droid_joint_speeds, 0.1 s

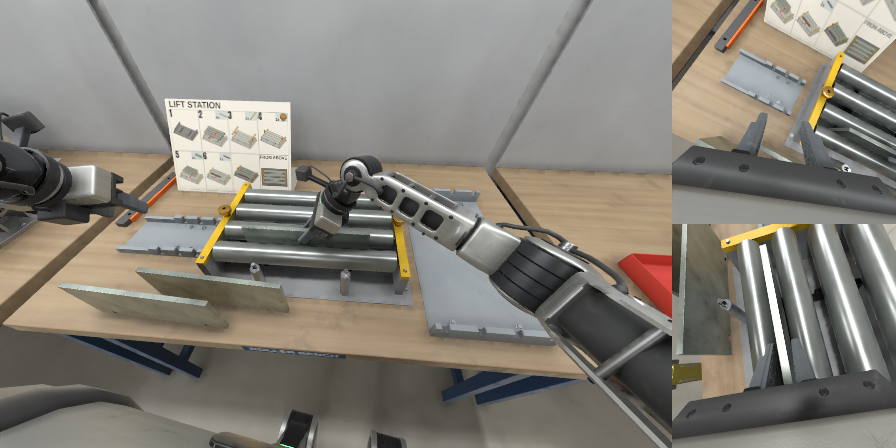R joints 63 1 -70 70 -102 69 -37, 451 157 104, -7 56 -82, 99 12 -1, 22. L joints 76 112 -74 134 -109 66 50, 338 454 230, 51 20 -84, 37 -93 0, 46. Torso joints 432. Base. Head 11 46. Camera 119 16 503, 68 14 -72, 20 -98 0

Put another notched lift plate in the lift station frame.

[0.00, 0.00, 0.00, 0.00, 0.00, 0.00, 0.00, 0.80, 0.00, 0.00, 0.00, 0.00, 0.00, 0.00, 0.00, 0.58, 0.000, 0.000, 0.000, 0.00, 0.00, 0.00]
